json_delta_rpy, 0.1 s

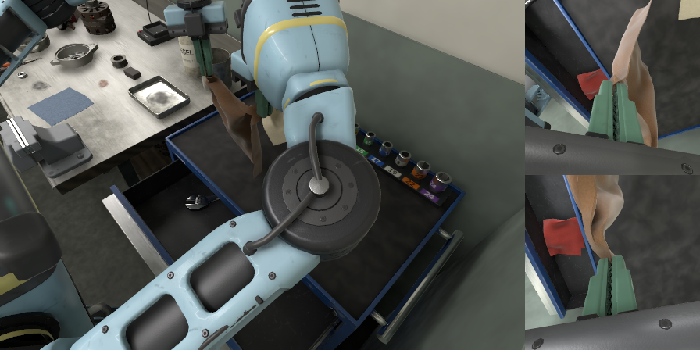R 502 -60 403, -1 1 -100, 100 0 -1, 2. L 502 120 405, -7 -19 -98, 74 -66 7, 2. Base. Camera 188 -381 761, 44 45 -78, 73 -69 1

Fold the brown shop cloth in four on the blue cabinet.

{"right": {"position": {"x": 0.0, "y": 0.1, "z": 0.0}, "rotation": {"roll": -0.4, "pitch": 0.0, "yaw": 0.0}, "grip": 0.00}, "left": {"position": {"x": 0.0, "y": 0.4, "z": -0.1}, "rotation": {"roll": -2.0, "pitch": 0.8, "yaw": 2.4}, "grip": 0.00}}
